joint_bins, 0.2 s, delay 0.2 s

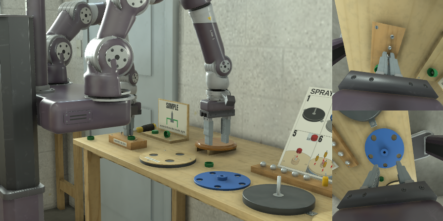R joints 8 20 38 100 0 22 -90, 400 -238 129, 1 0 -100, -99 14 -1, 48. L joints 19 43 29 90 0 19 -108, 426 314 48, -1 0 -100, 100 1 -1, 8. Torso joints 823. Base. Camera -524 -1240 447, 58 80 -17, 81 -59 1

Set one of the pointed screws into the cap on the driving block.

128 128 128 128 128 128 128 130 120 116 130 139 128 127 136 0 128 128 128 128
